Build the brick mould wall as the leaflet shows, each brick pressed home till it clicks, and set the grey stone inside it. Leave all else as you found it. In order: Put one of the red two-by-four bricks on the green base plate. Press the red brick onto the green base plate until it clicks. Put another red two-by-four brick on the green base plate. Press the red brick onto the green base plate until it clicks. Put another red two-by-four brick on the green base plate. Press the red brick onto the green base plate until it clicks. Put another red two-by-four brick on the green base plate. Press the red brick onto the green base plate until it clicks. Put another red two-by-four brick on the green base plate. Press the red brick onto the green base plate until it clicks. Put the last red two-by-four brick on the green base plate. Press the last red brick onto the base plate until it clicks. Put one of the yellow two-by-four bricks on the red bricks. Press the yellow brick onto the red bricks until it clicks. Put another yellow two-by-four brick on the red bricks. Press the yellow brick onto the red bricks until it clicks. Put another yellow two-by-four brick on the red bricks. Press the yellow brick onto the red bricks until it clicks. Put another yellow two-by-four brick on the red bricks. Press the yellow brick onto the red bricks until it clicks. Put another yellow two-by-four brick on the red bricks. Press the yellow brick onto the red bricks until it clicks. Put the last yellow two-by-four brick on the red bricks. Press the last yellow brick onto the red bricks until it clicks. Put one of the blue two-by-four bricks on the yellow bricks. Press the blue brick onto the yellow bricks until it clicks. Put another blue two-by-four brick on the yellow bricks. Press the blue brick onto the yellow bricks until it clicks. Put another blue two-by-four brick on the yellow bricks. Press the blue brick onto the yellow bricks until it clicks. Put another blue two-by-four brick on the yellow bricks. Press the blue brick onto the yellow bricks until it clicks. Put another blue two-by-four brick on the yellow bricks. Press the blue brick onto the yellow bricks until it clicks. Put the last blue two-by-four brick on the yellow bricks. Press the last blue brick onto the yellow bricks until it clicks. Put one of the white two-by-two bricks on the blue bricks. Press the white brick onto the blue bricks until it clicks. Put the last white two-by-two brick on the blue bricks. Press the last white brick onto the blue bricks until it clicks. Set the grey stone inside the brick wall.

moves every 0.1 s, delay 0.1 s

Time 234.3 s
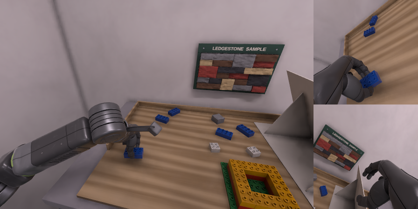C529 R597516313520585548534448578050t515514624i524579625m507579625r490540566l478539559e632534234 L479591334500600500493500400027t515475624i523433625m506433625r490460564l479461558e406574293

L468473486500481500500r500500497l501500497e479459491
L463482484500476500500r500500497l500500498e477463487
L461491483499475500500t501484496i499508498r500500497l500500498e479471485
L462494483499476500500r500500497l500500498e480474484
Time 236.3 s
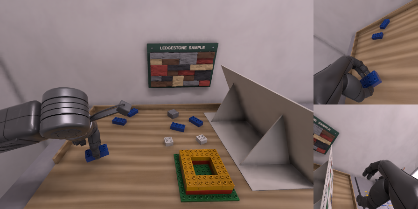C529 R597517313520585548534448578050t515514624i524579625m507579625r490540566l478539559e630534237 L454580324500600500544500410027t515475624i523434625m506434625r490458556l478459551e387549280

B499491467
B500496484
B501498490
B502495480
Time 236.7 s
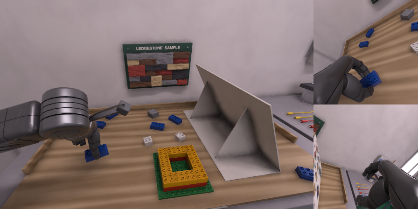C529 R596517313520585548534448578050t515514624i524579625m507579625r490540566l478539559e631534234 L453580324500600501544500410027t515475624i523434625m506434625r490458556l478459551e389549283

B503491462
B504487447
B504484437
B505482435
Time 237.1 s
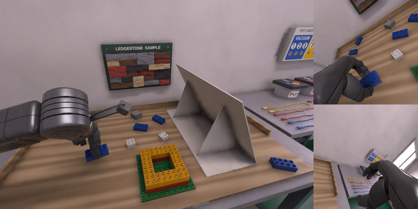C529 R597516313521585548534448578050t515514624i524579625m507579625r490540566l478539559e631534237 L454580324501600500544500410027t515475624i523434625m506434625r490458556l478459551e387549280

B505483437
B504486443
B503489455
B502493471
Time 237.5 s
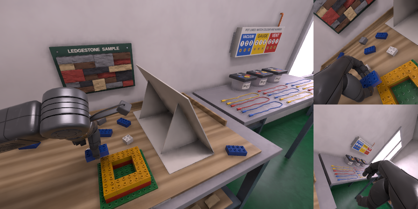C529 R597517313520585548534448578050t515514624i524579625m507579625r490540566l478539559e631534233 L454580324500600500544500410027t515475624i523434625m506434625r490458556l478459551e389549283

hold
hold
L498501499 B500500500
L500507499501501499500e498499498
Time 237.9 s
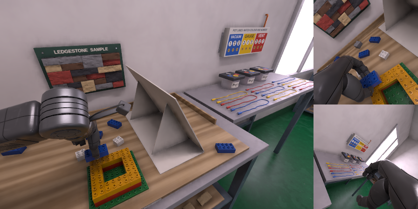C529 R596516313520585548533448578050t515514624i524579625m507579625r490540566l478539559e632534234 L454580324500600500544500410027t515475624i523434625m506434625r490458556l478459551e390549283

L502514498502502500500e495497495
L500514498502502500500e495496494
R499498498 L499509499e497496496
L499506499e497496497
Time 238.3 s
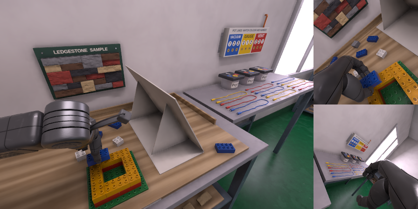C529 R597517313520585548534448578050t515514624i524579625m507579625r490540566l478539559e632534234 L454585324501600502543502410027t515475624i523434625m506434625r490458556l478459551e388548281

L499503499e499495498
Le500497499
hold
L499501499
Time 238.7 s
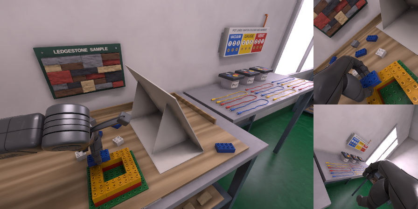C529 R597516313520585548534448578050t515514624i524579625m507579625r490540566l478539559e632534234 L454586324501600503543502410026t515475624i523434625m506434625r490458556l478459551e388546281

hold
Lt500484496r500499500
L499500499
L499499499501499501500
hold
L500500498
hold
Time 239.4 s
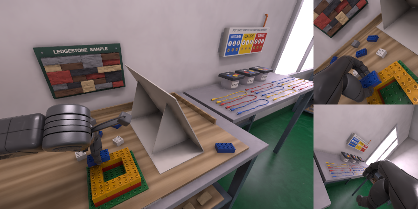C529 R597516313520585548534448578050t515514624i524579625m507579625r490540566l478539559e632534234 L454586324500600503543503410026t515475624i523434625m506434625r490457556l478459551e388546281

L500501499
L499502499
hold
hold
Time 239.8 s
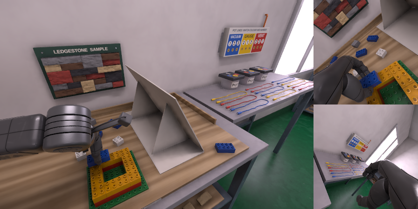C529 R597516313520585548534448578050t515514624i524579625m507579625r490540566l478539559e632534234 L454586324500600504543503410026t514475624i523434625m506434625r490457556l478458551e388546281

L499500499501499500500
L500498499501498501500
L500499498
L500500498
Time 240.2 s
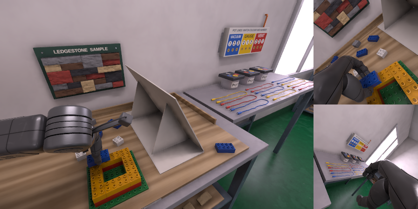C529 R597516313520585548534448578050t515514624i524579625m507579625r490540566l478539559e632534234 L454585324499600504545504411026t514475624i523434625m506434625r490457556l478459551e388546281

L500500499
L500500500
hold
L499500501t502484497
L499500500
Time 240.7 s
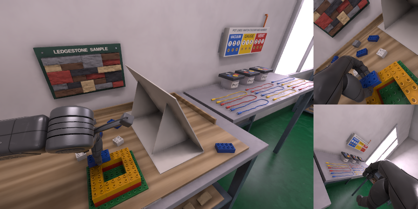C529 R597516313520585548534448578050t515514624i524579625m507579625r490540566l478539559e632534234 L454586324499600504545504411026t514475624i523434625m506434625r490457556l478459551e389546282

L499501499
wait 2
Lt501492498i500504499m500504499
L499500499t500501500i500501500m500501500
Li500499500m500499500
L499498499t500501500i500498500m500498500
L499492498t500501500i500497500m500498500e499490497
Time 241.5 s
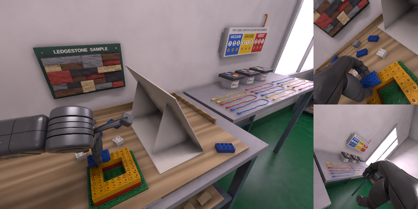C529 R597516313520585548534448578050t515514624i524579625m507579625r490540566l478539559e632534234 L454586324499600504545504411029t514477625i524433626m506433625r490457556l478459551e389546282

L499485498t500502500i500497500m500497500e499482495
L500481498495500498500t500507500i500492500m500492500r500501502l500501501e499482495
L502483495490501496500t500508500i500490500m500490500r500502506l501503503e501487497
Re500500500 L507489485490501496500t501506500r500501505l501502505e502485497
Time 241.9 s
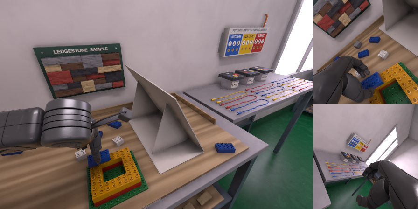C529 R597516313520585548534448578050t515514624i524579625m507579625r490540566l478539559e632534234 L454582323500600502545502411036t514480625i524428626m506428625r490457557l478459552e389541281

L511498477493501497500r500501503e502487498
L509508481i500499500r500500502l500500502e501495500
L504515491r500500502l500500502
L500521498r500500502
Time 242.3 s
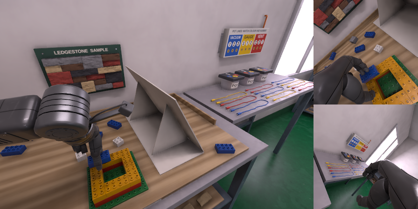C529 R597517313520585548534448578050t515514624i524579625m507579625r490540566l478539559e632534234 L458581317504600492544491410050t515485625i524421626m506421625r490459562l479461556e390537280

L499521499r500500502l501500502
L499520498r500500502
L499518497496500499500l500500502
Li500497501m501498503l500500501
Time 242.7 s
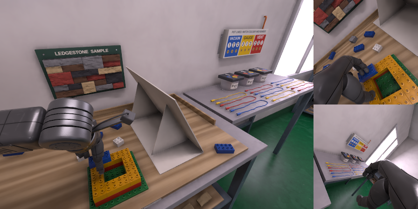C529 R597517313520585548534448578050t515514624i524579625m507579625r490540566l478539559e632534235 L458584318504600496544495410048t515486625i523423625m506422623r490459564l479461558e390539282

Lr500501501
L499518498494501499500i501496501m501497504
hold
hold
L499499498i500495501m501496505
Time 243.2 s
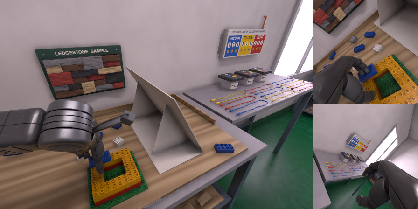C529 R597517313520585548534448578050t515514624i524579625m507579625r490540566l478539559e632534235 L458584318503600497544495410048t515486625i524423625m506422623r490460566l479461559e389539282

L498483500i500494501
L492483513496503499500
L484491528499505499500i500501500m500501500
L476502542501509500500i500503500m499502498e487510491
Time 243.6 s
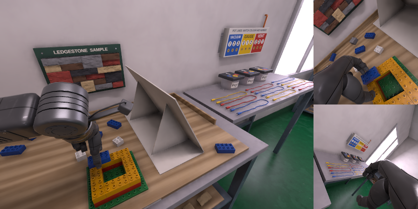C529 R597517313520585548534448578050t515514624i524579625m507579625r490540566l478539559e632534234 L456579320503600492542491409053t515486625i524417626m507418628r490460566l479461559e389537280

L471505551503513501500m499502497e487511490
L468505556505515501500e488513491
L467505558505516501500i500501499e491513494
L467507558505516501500e495513498
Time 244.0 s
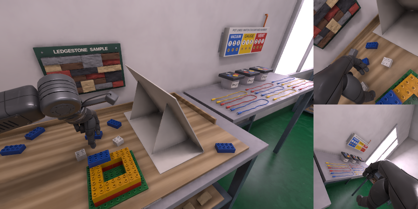C529 R597516313520585548534448578050t515514624i524579625m507579625r490540566l478539559e632534234 L445581341502600494525494403050t515486625i524420626m506420625r490460566l479461559e385542276

L469508555505514501500e499512502
L475510544504511500500e501511504
L482511531503507500500e502508504
L491508515
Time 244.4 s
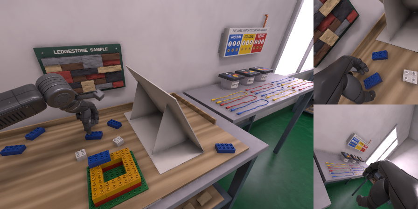C529 R597516313520585548534448578050t515514624i524579625m507579625r490540566l478539559e632534234 L434585361501600498507498400050t515486625i524421625m506420625r490460566l479461559e384546277

L497502505502501500500
hold
hold
hold
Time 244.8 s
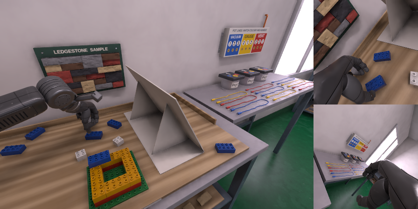C529 R597516312520585548534448578050t515514624i524579625m507579625r490540566l478539559e632534234 L433587364500600500506500400050t515486625i524421625m506420625r490460566l479461559e384548277

hold
hold
L501499499
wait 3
L498511499t500495499i500505500m500505500
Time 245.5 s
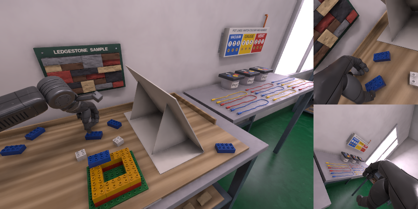C529 R597516313520585548534448578050t515514624i524579625m507579625r490540566l478539559e632534234 L433587364500600500506500400050t515486625i524421625m506420625r490460566l479461559e384548278

L496522498500500501500
L496528498t500495500i500505500m500505500
L498522499t500497500i500504500m500505500
L500514499t500497500i500504500m500505500
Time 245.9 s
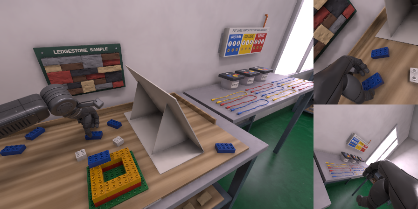C529 R597516313520585548534448578050t515514624i524579625m507579625r490540566l478539559e632534234 L432594364499600500506500400041t515481624i524426625m506425625r490460566l479461559e384551277

L500506499t500497500i500504500m500505500
Lt500497500i500504500m500505500
Lt500497500i500504500m500505500
Lt500496500i500504500m500505500
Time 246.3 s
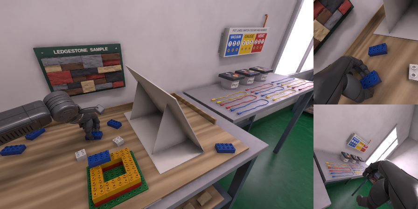C529 R597516313520585548534448578050t515514624i524579625m507579625r490540566l478539559e632534234 L432598364499600500506500400032t515478624i524430625m506431625r490460566l479461559e383552277

L500496499t499501500i500504500m501500500
L500484499t500499500i500499500m500501500
L502470498t500493499i499501500m500503499r500500499l500500499
L512461489500497500500t501485497i499504499m500507498r500500497l501500497e504481501
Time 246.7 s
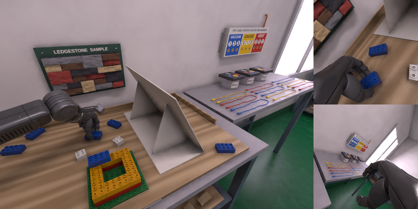C529 R597516313520585548534448578050t515514624i524579625m507579625r490540566l478539559e632534234 L432596363500600500506500400030t515479624i524433625m506433626r490460566l479461559e384552277

L525462477500494500500t501484496i499507498m500508497
L536470467500490500500r500500497l501499497
L542481463500487500500t501485497i499509498m499510497r500500497l501499497
L545488461499485500500i499508498
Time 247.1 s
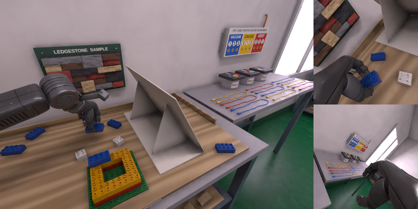C529 R597516313520585548534448578050t515514624i524579625m507579625r490540566l478539559e632534234 L441582356500600500513500401027t515475624i523433625m507434625r490460563l479461556e386545278

L545491460499485500500r500500497l500500498
L545492460499485500500t501484496m500508497l500500498e529481519
L544494460500486500500r500499497l500500498e534481520
L536499468500489500500e529487517
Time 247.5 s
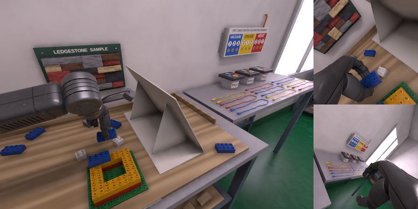C529 R597517313520585548534448578050t515514624i524579625m507579625r490540566l478539559e632534234 L458578340500600500533500406027t515476624i523434625m506435626r490460559l479460553e394539284

L525505477499493500500
L512505488r500499498l500499499
hold
hold
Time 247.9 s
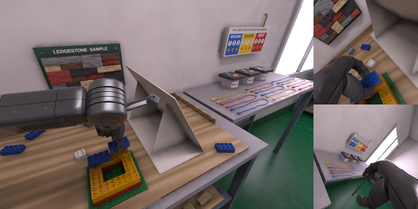C529 R597516313520585548534448578050t515514624i524579625m507579625r490540566l478539559e631534234 L469579330499600500544500410027t515476624i523434625m506435626r490459557l479460552e403535290

Lr499498499l500499499
hold
L499499501501501500500
L498500502501503500500
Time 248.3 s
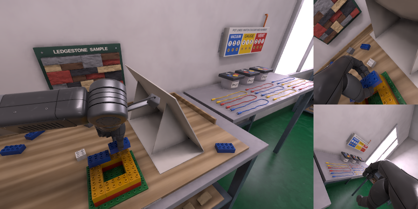C529 R597516312520585548534448578050t515514624i524579625m507579625r490540566l478539559e632534234 L470579330499600500544500410027t515476624i523434625m506435626r490457556l478458551e404535290

L497505502501503501500
L498513501
L499516500
L499512499
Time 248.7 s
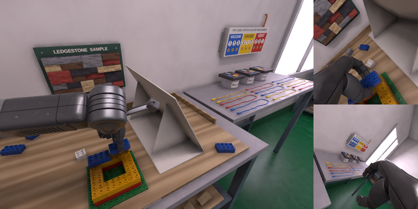C529 R597516313520585548534448578050t515514624i524579625m507579625r490540566l478539559e632534234 L469582332498600501541501409027t515476624i523434625m506435626r490457556l478458551e403536290

L498507498
L497504498
L497503499
L498501499
